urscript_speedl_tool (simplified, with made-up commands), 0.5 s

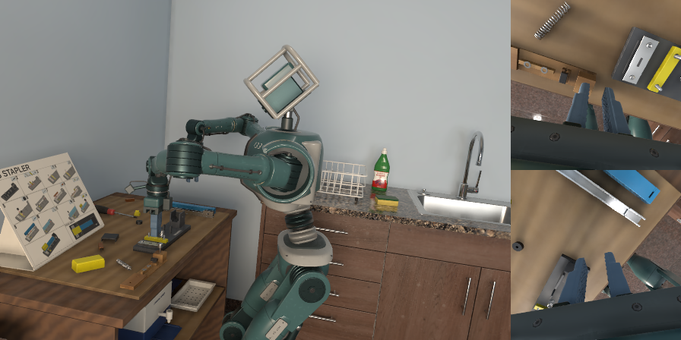R -221 394 1746, 0 100 0, 85 0 53, 25. L -271 476 1323, 1 100 0, 11 0 99, 19. Base. Camera 577, 2 19 98, 100 -9 0

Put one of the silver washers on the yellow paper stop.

right: speedl(in_tool([0.000, 0.000, 0.000, 0.00, 0.00, 0.00]), a=5)
right: rq_move(198)
left: speedl(in_tool([-0.010, -0.100, 0.022, 0.00, 0.00, -1.60]), a=5)
left: rq_move(205)
set_base([0.000, 0.000, 0.000])
